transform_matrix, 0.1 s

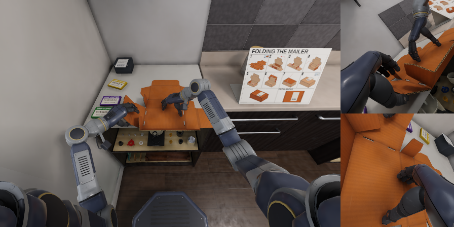R 561 -21 16, 2 1 -100, 44 90 2, 92, tips 15 -6 125, 21 101 125, 4 101 125, -12 101 122, -28 101 104. L 487 174 62, 47 -40 -79, -60 51 -62, 53, tips 15 -12 124, 21 -79 125, 4 -79 125, -12 -80 122, -28 -82 109. Base. Camera 106 -1 555, 63 -1 -77, -2 -100 0
right matrix: -0.896 0.442 0.025 0.561 0.443 0.897 0.012 -0.021 -0.017 0.022 -1.000 0.016; gripper: 0.092; thumb: 0.015 -0.006 0.125; index: 0.021 0.101 0.125; middle: 0.004 0.101 0.125; ring: -0.012 0.101 0.122; little: -0.028 0.101 0.104
left matrix: -0.649 -0.601 0.467 0.487 -0.761 0.511 -0.400 0.174 0.002 -0.615 -0.788 0.062; gripper: 0.053; thumb: 0.015 -0.012 0.124; index: 0.021 -0.079 0.125; middle: 0.004 -0.079 0.125; ring: -0.012 -0.080 0.122; little: -0.028 -0.082 0.109
base: 0.000 0.000 0.000

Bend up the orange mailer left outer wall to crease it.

right matrix: -0.896 0.443 0.001 0.559 0.443 0.896 -0.006 -0.023 -0.003 -0.005 -1.000 0.002; gripper: 0.088; thumb: 0.015 -0.002 0.126; middle: 0.004 0.101 0.127; ring: -0.013 0.100 0.122
left matrix: -0.648 -0.601 0.467 0.491 -0.761 0.510 -0.401 0.161 0.003 -0.615 -0.788 0.076; gripper: 0.039; thumb: 0.015 -0.017 0.125; middle: 0.004 -0.080 0.125
